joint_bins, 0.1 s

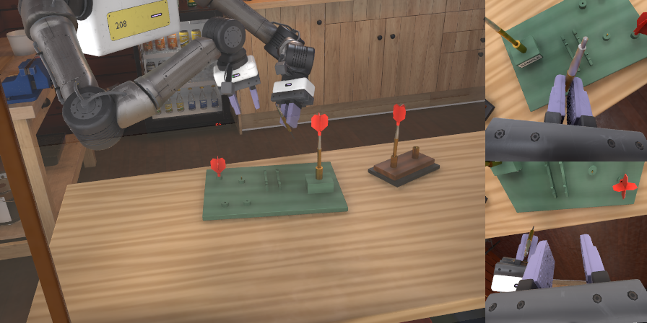R joints 54 23 -60 112 -120 99 123, 465 -31 200, 11 22 -97, -74 -63 -23, 36. L joints 38 35 -53 106 -116 57 142, 516 68 131, 27 -67 -70, -96 -13 -25, 7. Torso joints 609. Base. Camera 1176 -883 620, -58 67 -46, 78 63 -6

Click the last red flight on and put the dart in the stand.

128 133 120 129 129 127 105 99 128 128 128 128 128 128 128 1 128 128 128 128
